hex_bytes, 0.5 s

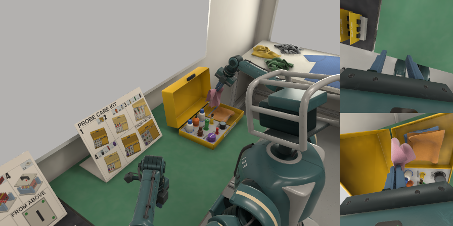R 279 762 1390, -34 91 25, 75 42 -51, 3. L -50 781 574, -1 100 1, 52 0 86, 49. Base. Camera 1753, 0 56 83, 100 0 0

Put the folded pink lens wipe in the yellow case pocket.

7E08B89308387FA7FEFFF8008008008008008008E6800800800
